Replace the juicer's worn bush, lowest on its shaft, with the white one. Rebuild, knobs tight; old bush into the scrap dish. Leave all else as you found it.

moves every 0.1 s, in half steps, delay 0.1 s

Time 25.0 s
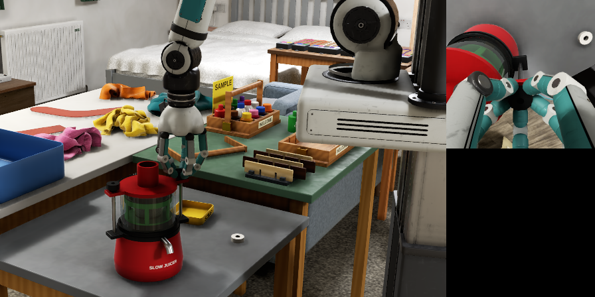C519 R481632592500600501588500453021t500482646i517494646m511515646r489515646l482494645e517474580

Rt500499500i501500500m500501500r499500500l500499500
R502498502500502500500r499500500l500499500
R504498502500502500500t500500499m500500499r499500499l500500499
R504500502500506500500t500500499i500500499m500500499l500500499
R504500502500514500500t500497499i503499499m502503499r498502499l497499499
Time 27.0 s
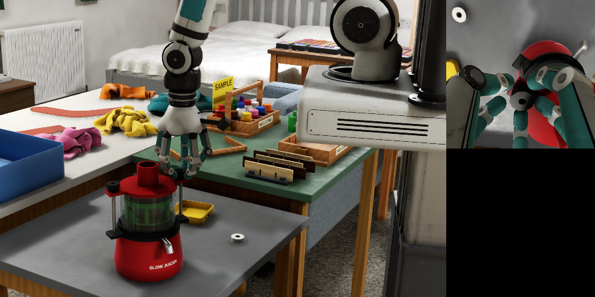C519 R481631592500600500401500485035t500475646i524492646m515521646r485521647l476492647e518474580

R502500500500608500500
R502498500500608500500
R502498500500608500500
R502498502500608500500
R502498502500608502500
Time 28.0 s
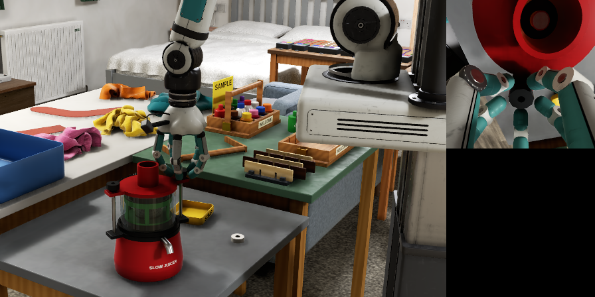C519 R481632592500600500525500597035t500475646i524492646m515521646r485521647l476492647e517474580

R502498500500608500500
R502498500500608500500
R500498500500608500500
R500500500500608500500
R500500500500608500500
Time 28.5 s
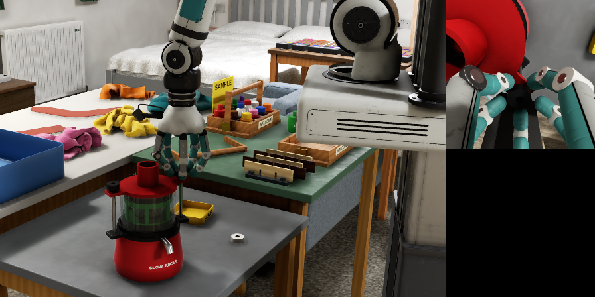C519 R481631592500600500595500532035t500475646i524492646m515521646r485521647l476492647e517474580

R502498500500580502500
R502498500500538502500
hold
hold
Rt500501500i499500500m499498500r501498500l502501500
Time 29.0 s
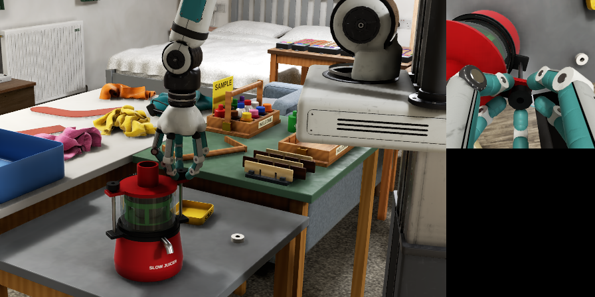C519 R481632592500600500599500486035t500475646i524492646m515521646r485521647l476492647e517474580

R502498500500498500500t500504500i496501500m497496500r503495500l505502500
R502498500500496500500
Rt500504500i496501500m497496500r503495500l505502500
R502498502500498500500t500504501i496502500m497496500r504495500l505502500
R502498502500494500500t500504500i496502500m500499500r501499499l505502500
R502500502500484500500t500501499i499501499m499498498r502497498l503501498
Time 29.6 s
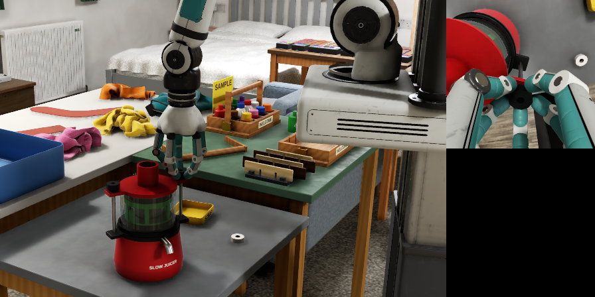C519 R481631592500600500599500488024t500479647i520493647m512516647r488516648l481494647e517474580

R502500502500470500500t500508495i488503494m492488493r509488492l513504492
R504500502500440500500t500515490i478506486m486480485r516479484l523507484
R502498502500410500500t500520488i472508481m483475480r519475479l529510479
R502496500500396500500i473508481l528510480
R502496500500394500500i474508482m484477482
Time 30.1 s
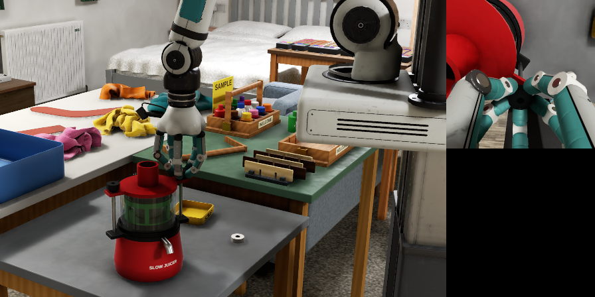C519 R481632592500600500595500531020t500481646i518494646m510515646r489514646l483494646e517474580

R502496500500392500500
R502496500500392500500l527511481
R502496500500392500500
R502496500500392500500
R502496500500392500500
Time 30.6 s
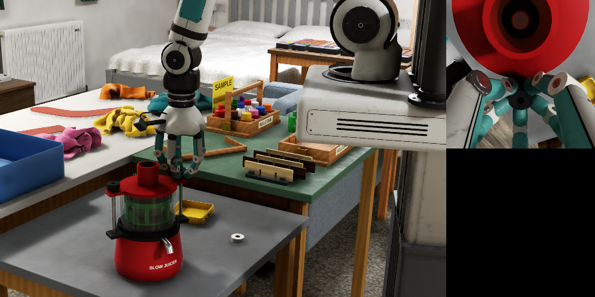C519 R481632592500600500527500596020t500481645i518495646m511515646r489514646l483494646e517474580

R502496500500392500500
R502496500500392500500
R502494500498394500500
R502494500498394500500
R502494500500392500500
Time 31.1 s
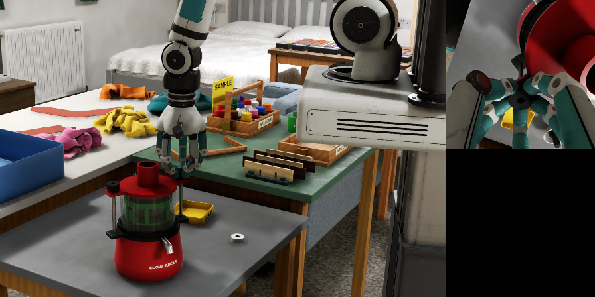C519 R481632592500600500435500576020t500481645i518495646m511515646r489514646l483494646e517474580

R504494500500392500500
R504494500500392500500i473507482m483477481
R504494500500392500500
R504494500500392500500
R504494500500392500500
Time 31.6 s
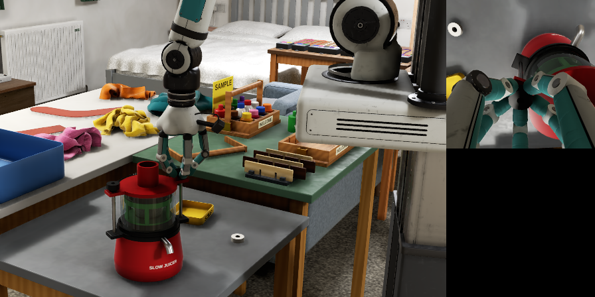C519 R481631592500600500401500488020t500481645i518494646m510515646r489514646l483494646e518474580

R504494500500392500500
R504494502500392500500
R504494502500392500500
R504494502500394500500
R504494502502394500500
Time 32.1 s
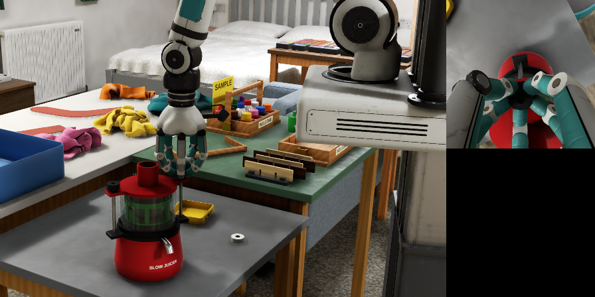C519 R481631592500600500456500410020t500481645i518494646m510515646r489514646l483494646e518474580

R502494502502392500500
R502492502500392500500r519477480l527511480
R502492502500392500500
R502492502500392500500
R502492502500392500500
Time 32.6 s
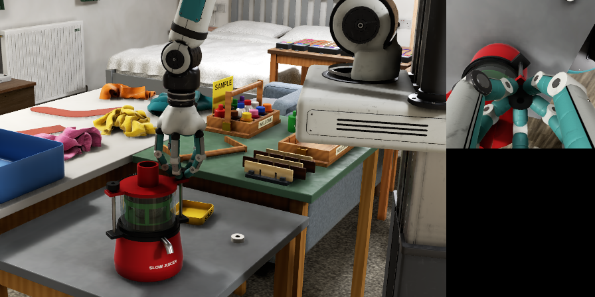C519 R481631592500600500550500413020t500481645i518494646m510515646r489514646l483495646e518474580

R502492502500420500500
R502492502500462500500
hold
hold
R502498502500500500500
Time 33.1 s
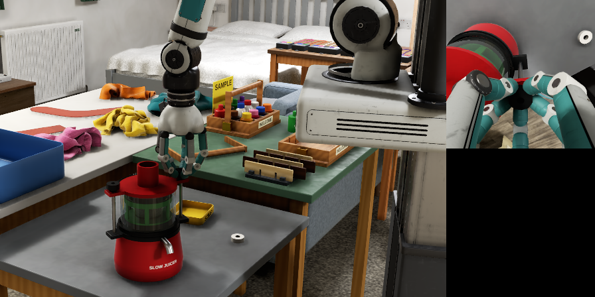C519 R481631592501600500588500453020t500481645i518494646m510515646r489514646l483495646e518474580

hold
hold
hold
R502498502
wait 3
R502496502t500517490i475506484m485479484r517478482l525510483
R502492502500502502500t500508496i488503494m493490494r508490493l512505494
R502492502500504502500t500499500i500501500m499500500r501500500l501500500
Ri501500500m500501500r500501500l500500499
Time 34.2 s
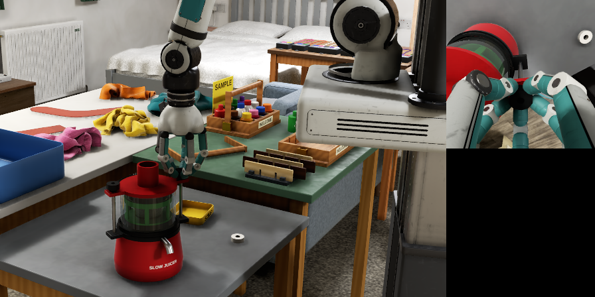C519 R481631592500600500588500453021t500481646i518494646m511515646r489515647l482495646e518474580

R504494502500502500500l500500499
R504496502500504500500t500500499i500500499m500500499r500500499l500500499
R504498502500514500500t500499499i501499499m501501499r499500499l499500499
R504498502500528500500t500497499i503499499m502503499r498502499l498499499
R504498502500558500500t500496500i503499500m502502500l498499499
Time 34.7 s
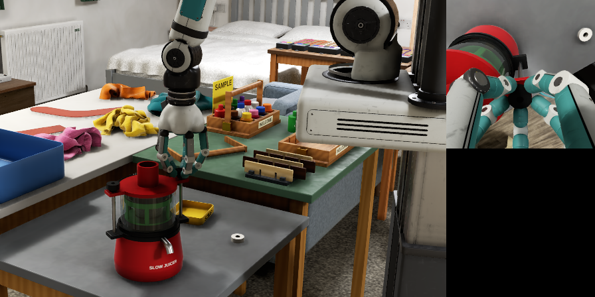C519 R481631592500600500585500448026t500479646i520494646m512517646r488517647l479494647e518474580

R504498502500588500500
R502498502500602500500t500500501
R502498502500606500500t500502500
R502500500500606500500
R502500500500606500500t500501500m501501500r499502500l499499500
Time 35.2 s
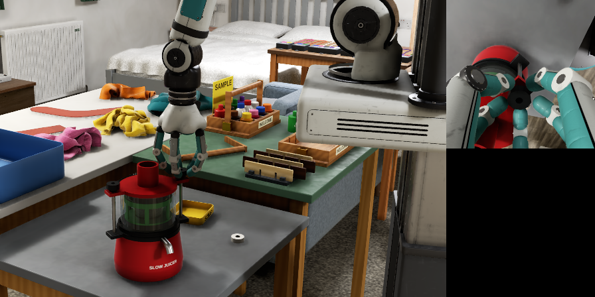C519 R481631592500600500526500403031t500476646i522493646m513519646r486519646l477493646e518474580

R502498500500606500500
R502498502500606500500t500499500
R502500502500606500500t500498501i501500501l499500501
R502500502500606500500
R502498500500606500500m501501500
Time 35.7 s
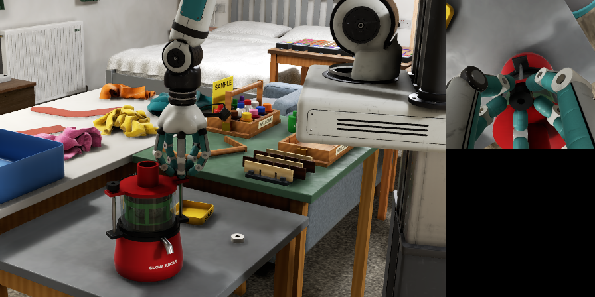C519 R481631592500600500435500424033t500476646i523493646m514520646r485521646l476492646e518474580

R502498500500606502500i501500500
R502498500500606502500
R502500502500606500500
R502500502500606500500
R502498500500606500500
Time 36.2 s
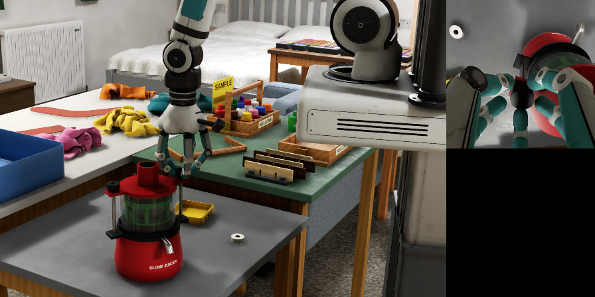C519 R481631592500600500401500511035t500475647i524493647m515521646r485521646l476492647e518474580

R502498500500606500500
R502498500500606500500
R502500502500606502500
R502500502500606502500
R502498500498606500500
